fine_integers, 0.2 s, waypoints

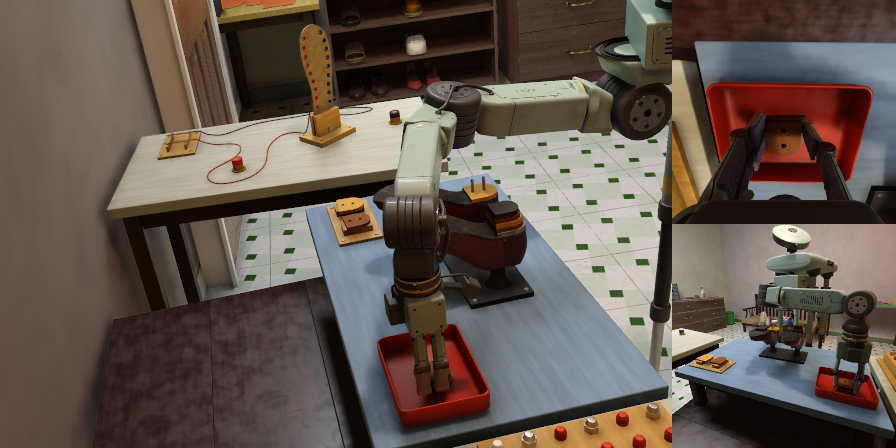R 581 520 32, 0 0 -100, 33 -94 0, 46. Base. Camera 474 1364 757, 21 -85 -48, -98 -16 -13
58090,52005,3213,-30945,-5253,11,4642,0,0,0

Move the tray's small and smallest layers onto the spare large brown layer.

58090,52005,4413,-30943,-5258,15,3689,5,-16,-1
